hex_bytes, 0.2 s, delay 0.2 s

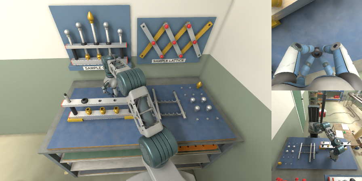R -156 614 628, 0 100 0, -43 0 90, 30, tips 0 -24 157, 24 0 157, 0 25 157, -24 0 157. Base. Head -4 43. Camera 684, 0 68 73, 100 0 0

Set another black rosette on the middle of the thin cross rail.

8B97246178058067E5E80800800800800800800800800800800800800800800800800800
